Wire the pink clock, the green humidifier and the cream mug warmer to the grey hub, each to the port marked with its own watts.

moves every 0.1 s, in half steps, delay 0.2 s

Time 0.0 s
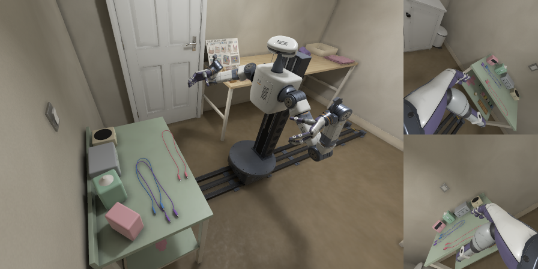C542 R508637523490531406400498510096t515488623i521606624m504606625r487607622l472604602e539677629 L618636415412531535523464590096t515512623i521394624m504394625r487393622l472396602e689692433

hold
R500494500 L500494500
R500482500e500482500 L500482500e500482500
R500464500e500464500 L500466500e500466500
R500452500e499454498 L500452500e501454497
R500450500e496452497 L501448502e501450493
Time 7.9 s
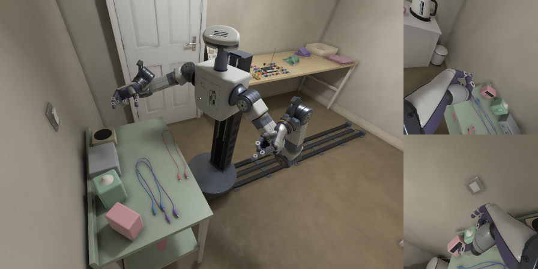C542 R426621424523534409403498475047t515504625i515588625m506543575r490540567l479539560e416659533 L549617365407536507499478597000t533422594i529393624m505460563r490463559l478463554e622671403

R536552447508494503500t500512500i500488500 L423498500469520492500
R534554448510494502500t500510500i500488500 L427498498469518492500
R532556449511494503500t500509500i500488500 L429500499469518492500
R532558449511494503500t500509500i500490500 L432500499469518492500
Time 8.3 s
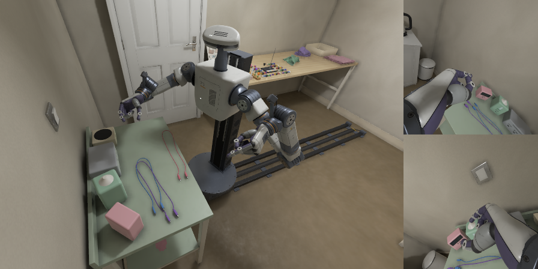C542 R434632413527540412404499470024t515518624i516573625m506543575r490540567l479539560e419663524 L532617365411545511513500599000t533422594i529393624m505460563r490463559l478463554e622665399

R533560451511492503500t500510500i500495500 L432498499467520493500
R531560452511492503500t500501500 L434498499467520493500
R531560452513492502500t501507498i501491498m500500498r500500498l500500499 L436498498469518492500
R531560452513492502500t500502499i500497499m500500499r500500499l501500500 L436498499469518492500
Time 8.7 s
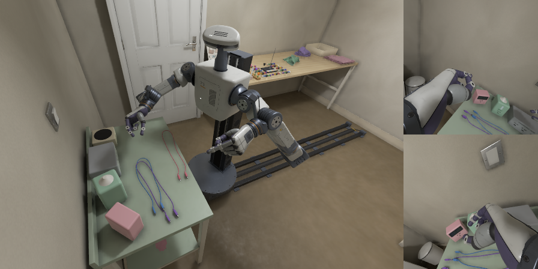C542 R441644402530547417406499465011t515528625i516564626m506543575r490540567l479539560e422666516 L518617365416553512527522594000t533422594i529393624m505460563r490463559l478463554e623657394

R530560455511492503500t501510498i501492498m500500498r500500498l500500499 L435498500469520492500
R530562455511494503500t499500501i499504501m500500501r500500501l500500501e524518465 L435498500467520493500e516388478
R529558456510494502500t500502500i500498500r499500500l500500499e524516465 L438498498469518493500
R525550462510494502500t499497501i499505501r500500501l500500501e520510469 L449498497472514494500e515316503
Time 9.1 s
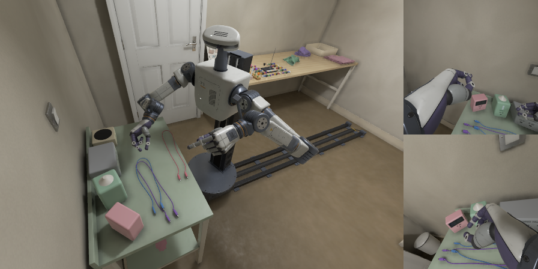C542 R447658392533555423408500460001t516534623i516558624m506543573r490540565l479539559e427669508 L504617365421561511542540581000t533422594i529393624m505460563r490463559l478463554e625638389

R523546466510494502500 L453498497474512493500e494322510
R524550465508494503500 L445500502474516493500e463362499
R528558458511494503500 L436500502473518492500e442402485
R527562452511494503500 L430502500470520491500
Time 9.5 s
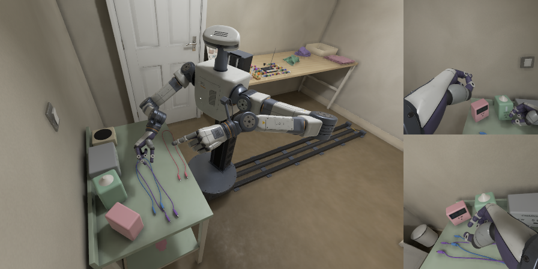C542 R453669384536560429410502456006t515531624i516562625m506543574r490540566l479539560e431671502 L493617365426567506552553567000t533422594i529393624m505460563r490463559l478463554e624603389

R530560453510494502500e514488461 L430502500469520492500
R530562455510494502500e504472460 L428500501469520492500
R529560456508494503500e502462456 L425498503469518492500
R529560456508494503500e508464455 L420500501469518492500
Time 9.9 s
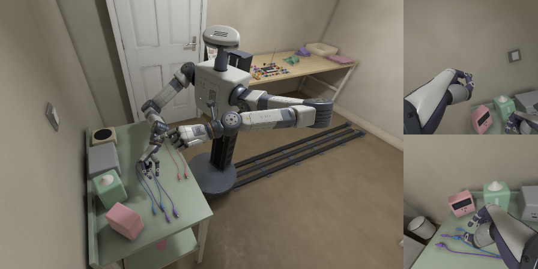C542 R459682375538566436412504452006t515531624i516562625m506543574r490540566l479539560e434669494 L478618365431573501565561545000t533422594i529393624m505460563r490463559l478463554e609590384

R528556458508496503500e521482458 L417502501469518492500
R525548462505498502500e531498464 L414502500471518492500
R522540468503498501500 L413500503474516493500
R518532475 L438500503482512496500
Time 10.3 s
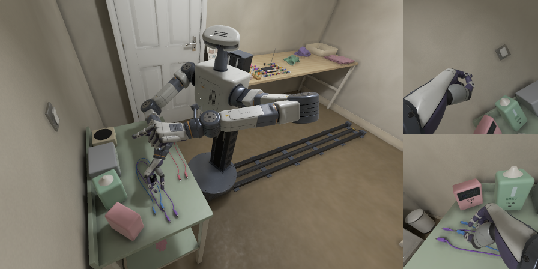C542 R465695366539570441414505449006t515531624i516562625m506543574r490540566l479539560e438664485 L461618365436576493574564522000t533422594i529393624m505460563r490463559l478463554e590584381

R514526479 L474500502
R510516485e510494485
hold
R500500500
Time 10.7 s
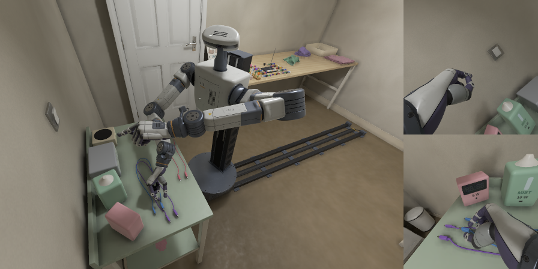C542 R468700361540570441414505449006t515531624i516562625m506543574r490540566l479539560e443665480 L452618365437577490576564512000t533422594i529393624m505460563r490463559l478463554e581582380

L498500501498500501500
hold
L502500499500500500500
L502500499
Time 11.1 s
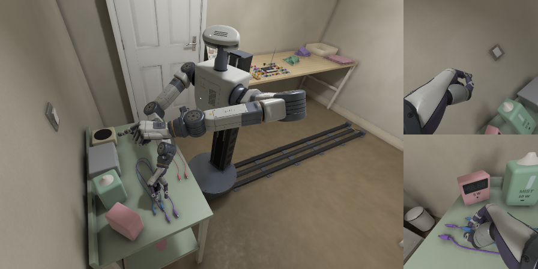C542 R468700361539570441414505449006t515531624i516562625m506543574r490540566l479539560e443664480 L452618366437577490576564512000t533422594i529393624m505460563r490463559l478463554e582583379

hold
R496506493
R493514483
R494520480500502500500
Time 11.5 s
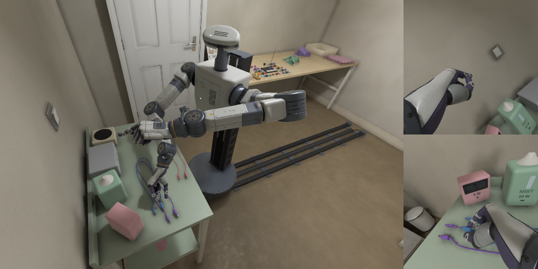C542 R468701360539570441414505449006t515531624i516562625m506543574r490540566l479539560e443664480 L453618366437577490576564512000t533422594i529393624m505460563r490463559l478463554e582583379

R494522485e511496487
R495522491e503492489
R497518495e502490490
R499516498e501492493
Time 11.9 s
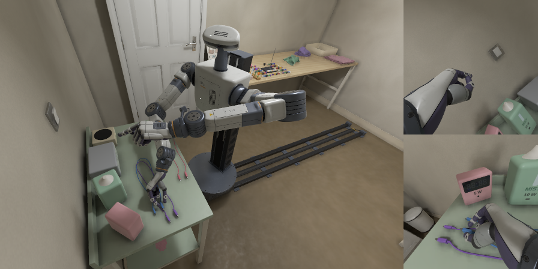C542 R467705357539570441414505450006t515531624i516562625m506543574r490540566l479539560e445664477 L453618365437577490576564512000t533422594i529393624m505460563r490463559l478463554e582583380

R500512500e499492494
R500508500501502502500
hold
hold
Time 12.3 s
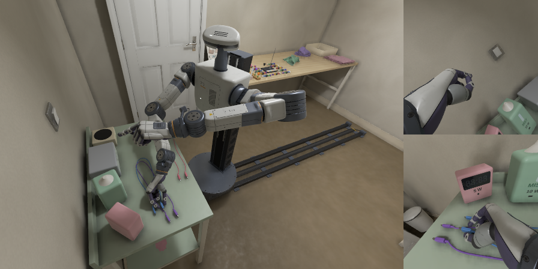C542 R467708357538571441414505450006t515531624i516562625m506543574r490540566l479539560e445662476 L453618365437577490576564512000t533422594i529393624m505460563r490463559l478463554e582583379

Rt500502500i500499500
Rt500505500i500497500
Ri500497500
Rt500504500i500496500
Rt500504500i500496500
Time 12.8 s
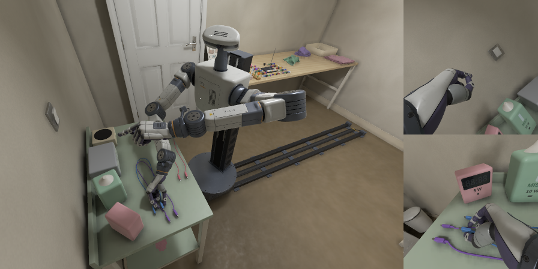C542 R467708357538571441413505450003t515534624i516561625m506543574r490540566l479539560e445662476 L453618365437577490576564512000t533422594i529393624m505460563r490463559l478463554e582583380

Rt500504500i500496500
Rt500501500i500498500
Rt501510497i502490497m500500498r500500498l500500498
Rt502519493i503482493m500500497r500500497l501500497
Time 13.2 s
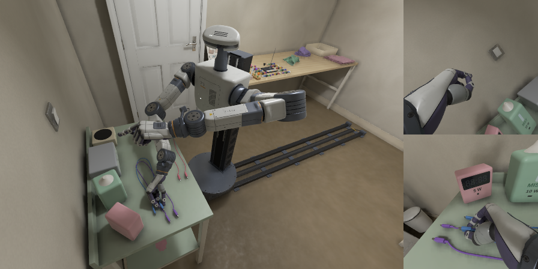C542 R467708357538571441413505450000t515537625i516558626m506543574r490540566l479539560e445662476 L453618365437577490576564512000t533422594i529393624m505460563r490463559l478463554e582583380

Rt502523491i504478491m500500497
Rm500500497r500500497l501501497
Ri504479491m500500497r500500497
Rm500500497l500500498
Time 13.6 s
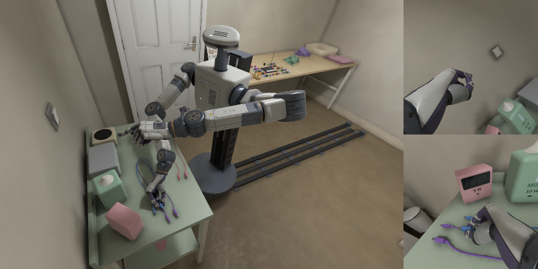C542 R467708357538571441413505450000t515538624i516557626m506543571r490540563l479539557e445662476 L453618365437577490576564512000t533422594i529393624m505460563r490463559l478463554e582583380

Rm500500497r500500497l500500498
hold
Rm500500497r500501497l500501498
L504500498
Rm500500497l500501498 L516500492497498499500
Rr499501498 L534498482495494498500
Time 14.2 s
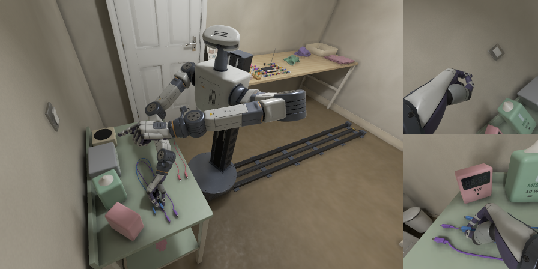C542 R467708357538571441413505450000t515539624i516557626m506544566r491541558l479540553e445662476 L453618365437577490576564512000t533422594i529393624m505460563r490463559l478463554e582582380

L557498475495492498500
Rm500501498r499501499l500501499 L575502470495490498500e568506514
L589508472494490497500e581516516
L594514478495490496500e587522520
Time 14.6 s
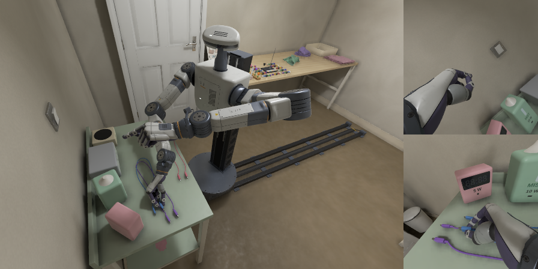C542 R467708357538571441413505450000t515539624i516557626m506544564r490542556l478541551e445662476 L462618361438577484576564513000t533422594i529393624m505460563r490463559l478463554e592583382

L594520489498492496500e586530523
L587528506502496499500e585540523
L576534521e577548523
L561536534504504500500e564554518
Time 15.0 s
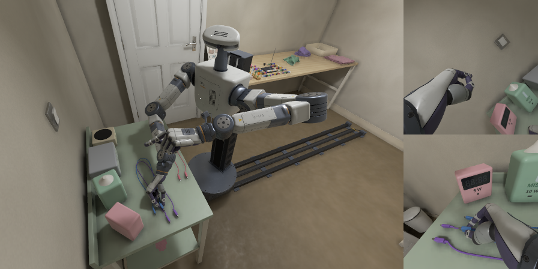C542 R467708357538571441413505450000t515539624i516557626m506545563r490542556l478542551e445662476 L481621357440577478576563517000t533422594i529393624m505460563r490463559l478463554e611590386

L542536546507508501500e552556513
L527532551505510502500e539554509
L518526552504512503500e526550507
L509516543504512503500e518536504
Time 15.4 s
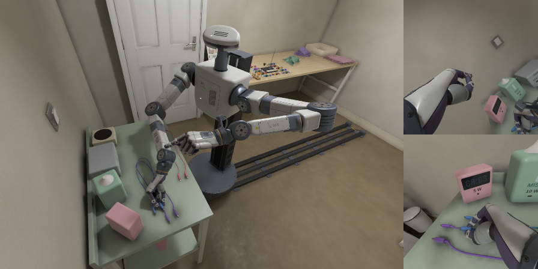C542 R467708357538571441413505450000t515539624i516557626m506545563r490542556l478542551e445662476 L493629366439577484576563516000t533422594i529393624m505460563r490463559l478463554e623603389

L504510529503508501500e508520503
L499506516
hold
hold
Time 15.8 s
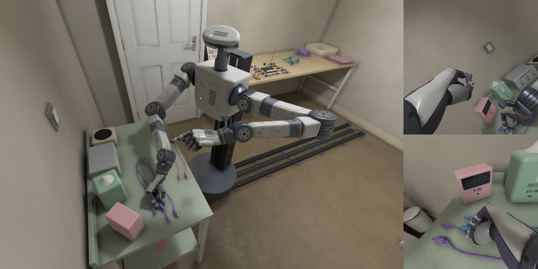C542 R467708357538571441413505450000t515539624i516557626m506545563r490542556l478542551e445662476 L495632374437577489576564512000t533422594i529393624m505460563r490463559l478463554e626609389

L500500500
hold
Le502506499
Le500524496
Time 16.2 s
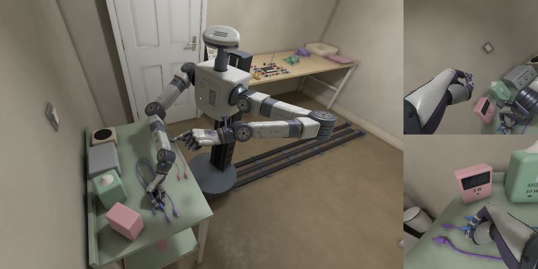C542 R467708357538571441413505450000t515539624i516557626m506545563r490542556l478542551e445662476 L495632374437577489576564513000t533422594i529393624m505460563r490463559l478463554e625609389

Le501540493
Le499538494
Le500530496
hold
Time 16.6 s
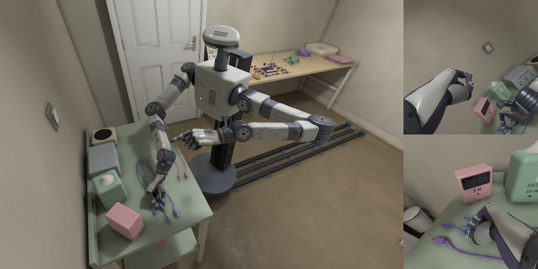C542 R467708357538571441413505450000t515539624i516557626m506545563r490542556l478542551e445662476 L495632374437577489576564512000t533422594i529393624m505460563r490463559l478463554e626616388

Le498516496
hold
hold
hold
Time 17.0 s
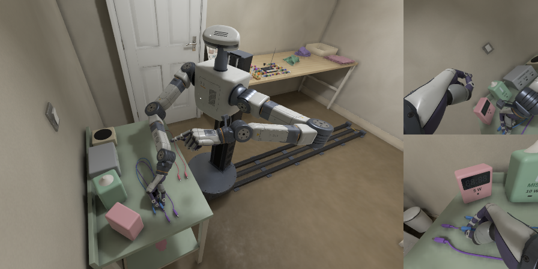C542 R467708357538571441413505450000t515539624i516557626m506545563r490542556l478542551e445662476 L495632374437577489576564513000t533422594i529393624m505460563r490463559l478463554e625619388

hold
L511504490509496509500
L521508480518492518500
L527510474522490520500
L527512474522488520500
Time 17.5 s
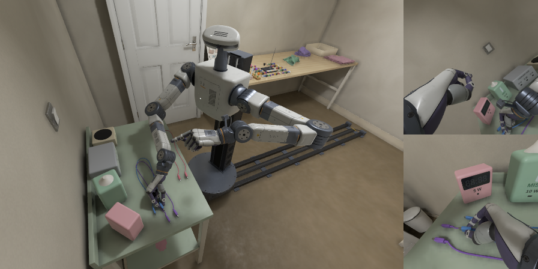C542 R467708357538571441413505450000t515539624i516557626m506545563r490542556l478542551e445662476 L496633373434574491573567517000t533422594i529393624m505460563r490463559l478463554e627627389

L526514477521488518500
L526516480519488519500
L526516480519488519500
L526520482522490520500
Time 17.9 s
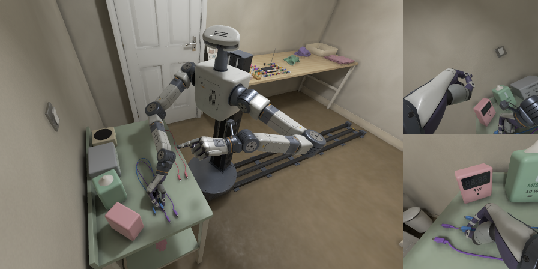C542 R467708357538571441413505450000t515539624i516557626m506545563r490542556l478542551e445662476 L501635368424565496561572533000t533422594i529393624m505460563r490463559l478463554e631644396

L525522483522490520500
L521520484519490519500
L513514491513492511500
hold
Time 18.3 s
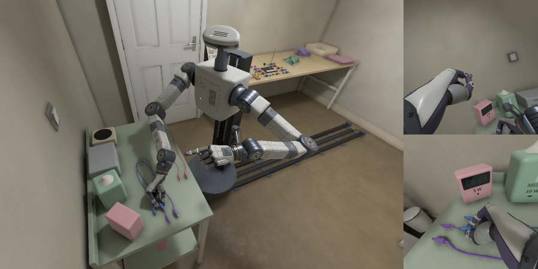C542 R467708357538571441413505450000t515539624i516557626m506545563r490542556l478542551e445662476 L506638364415553499546574549000t533422594i529393624m505460563r490463559l478463554e632657404

hold
hold
R495476507500502496500 L483498507498502496500
R489454517498506492500 L464498512497502495500
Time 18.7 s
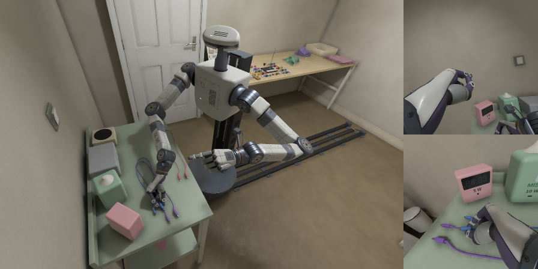C542 R467708357538571441413505450000t515539624i516557626m506545563r490542556l478542551e445662476 L507640364414551499542573553000t533422594i529393624m505460563r490463559l478463554e632660405

R478448527496512484500 L445500520497504490500
R474462536497520477500 L435502523498504488500
R473472539496524471500 L429502524496506484500
R475478538495524469500 L425504526496506484500
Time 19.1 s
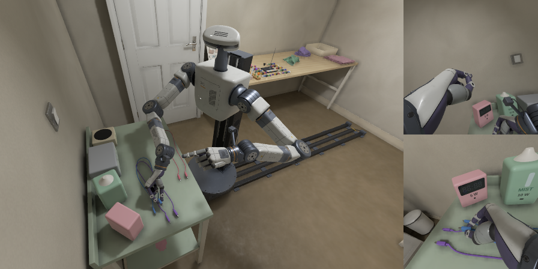C542 R464699361540567437411511456000t515539624i516557626m506545563r490542556l478542551e439661482 L499640367417555500548572551000t533422594i529393624m505460563r490463559l478463554e623662397

R474484536496524471500 L424508526495506482500
R476486535494526471500 L420510528494506480500
R477490534494526471500 L422510527493508479500
R476492535496526471500e484512533 L423510529493508479500
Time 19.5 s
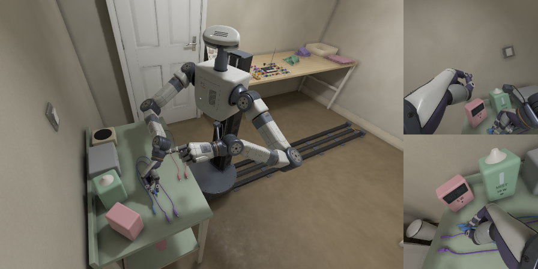C542 R458695369540556427409530472000t515539624i516557626m506545563r490542556l478542551e435666490 L483642372424565502558567546000t533422594i529393624m505460563r490463559l478463554e606664387

R476494533496524471500e480500531 L422514527493508479500
R478494532494524471500e484506531 L422516527493508479500
R478496532493524470500 L423518529492510477500
R478498532495524469500 L424522528492510477500
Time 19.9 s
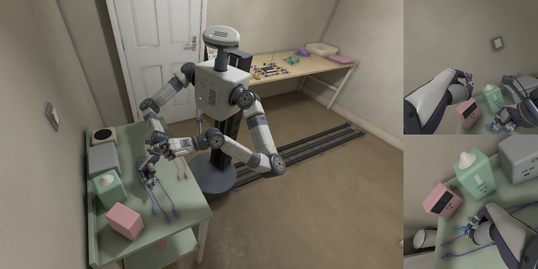C542 R453692376536544418413548488000t515539624i516557626m506545563r490542556l478542551e432668497 L467645378436577502571558539000t533422594i529393624m505460563r490463559l478463554e584665380

R478498532496524471500 L426524527493508479500
R478498532494526471500 L425528526495508478500
R479498529494526471500 L425530526495508478500
R479498529496526471500 L426532527493508479500
